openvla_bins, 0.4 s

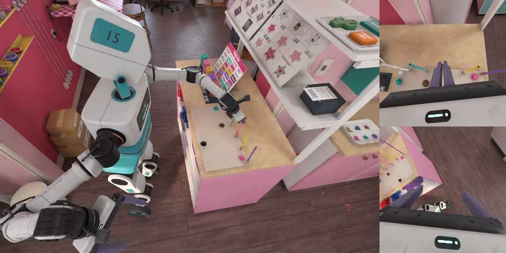R -186 314 615, 40 43 81, -42 87 -25, 128. L 309 -33 1106, 50 35 79, 35 75 -56, 6. Base. Camera 1878, 4 -60 -80

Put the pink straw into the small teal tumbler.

128 128 128 128 128 128 255 127 105 106 128 128 128 0 128 128 128
